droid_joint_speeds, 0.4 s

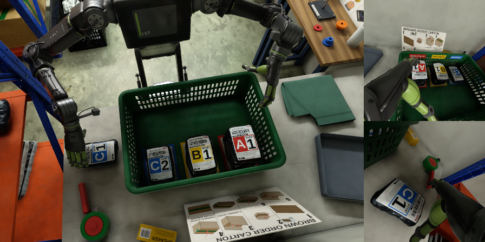R joints 9 66 -19 111 42 -62 31, 451 -394 100, -3 -10 -99, 100 -1 -3, 96, tips 15 -32 111, 21 125 111, 4 126 112, -13 127 109, -30 122 87. L joints 7 66 18 118 94 -76 51, 412 299 328, -4 -72 -69, -98 -11 17, 96, tips 15 36 107, 21 -129 108, 5 -129 109, -12 -130 105, -30 -124 84. Torso joints 457. Base. Camera 835 -33 1087, -40 7 -91, 19 98 -1

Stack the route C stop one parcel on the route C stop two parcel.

[-0.01, -0.09, -0.05, -0.04, -0.11, 0.02, 0.01, 0.00, 0.000, 0.000, 0.000, 0.000, 0.000, 0.000, 0.000, 0.000, 0.000, 0.000, 0.000, 0.000, 0.000, 0.000, 0.000, 0.00, 0.00, 0.00, 0.00, 0.00, 0.00, 0.00, 0.00, 0.000, 0.000, 0.000, 0.000, 0.000, 0.000, 0.000, 0.000, 0.000, 0.000, 0.000, 0.000, 0.000, 0.000, 0.000, 0.000, 0.000, 0.000, 0.000]
